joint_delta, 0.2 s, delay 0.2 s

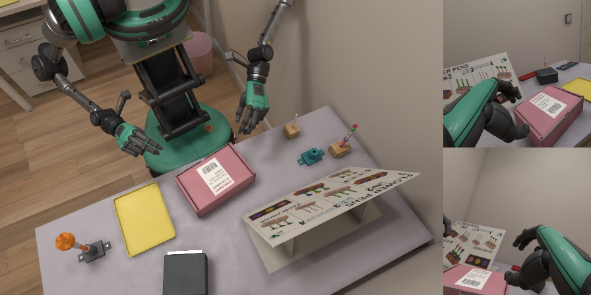R joints -24 34 3 129 -4 3 58, 458 -192 188, 72 52 -46, 59 -11 80, 50, tips 15 14 125, 23 79 126, 7 80 125, -10 40 66, -22 39 60. L joints 76 63 -86 118 36 -22 72, 520 68 186, 18 -55 -82, -89 26 -37, 50, tips 15 -14 124, 24 -79 125, 6 -79 126, -10 -41 66, -22 -39 60. Torso joints 252. Camera 924 -206 950, -42 21 -88, 51 86 -4

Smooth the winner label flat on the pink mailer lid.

done
